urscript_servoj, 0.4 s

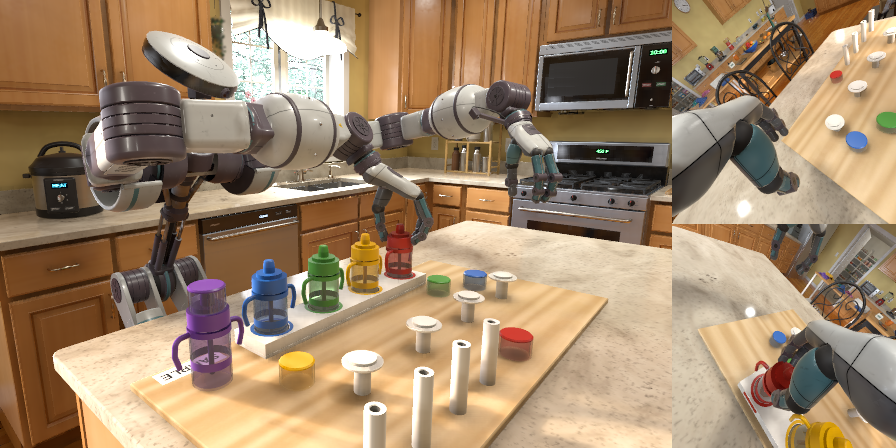R joints 131 20 -94 111 66 -70 69, 654 178 134, -1 1 -100, 88 48 0, 49, tips 21 23 153, 34 92 154, 8 93 154. L joints 136 61 -95 80 103 -64 -11, 845 425 223, 0 0 -100, -87 49 0, 71, tips 21 -12 153, 34 -103 155, 9 -104 154. Torso joints 405. Base. Camera 1218 -667 373, -65 73 -21, 74 67 0
servoj([2.2843, 0.3440, -1.6386, 1.9318, 1.1517, -1.2154, 1.2091]) # right
rq_move(151) # right
set_thumb([0.021, 0.023, 0.153]) # right
set_index([0.034, 0.092, 0.154]) # right
set_middle([0.008, 0.093, 0.154]) # right
servoj([2.3718, 1.0588, -1.6589, 1.3926, 1.7964, -1.1168, -0.1890]) # left
rq_move(102) # left
set_thumb([0.021, -0.012, 0.153]) # left
set_index([0.034, -0.103, 0.155]) # left
set_middle([0.009, -0.104, 0.154]) # left
set_torso([0.405])
set_base([0.000, 0.000, 0.0000])

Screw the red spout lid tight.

servoj([2.3061, 0.1583, -1.6705, 1.8467, 1.1639, -1.6952, 1.9452]) # right
rq_move(183) # right
set_thumb([0.024, 0.059, 0.143]) # right
set_index([0.032, 0.074, 0.151]) # right
set_middle([0.008, 0.074, 0.148]) # right
servoj([2.3707, 1.0560, -1.6592, 1.3883, 1.7969, -1.1168, -0.1903]) # left
rq_move(101) # left
set_thumb([0.022, -0.012, 0.153]) # left
set_base([0.000, 0.000, -0.0004])
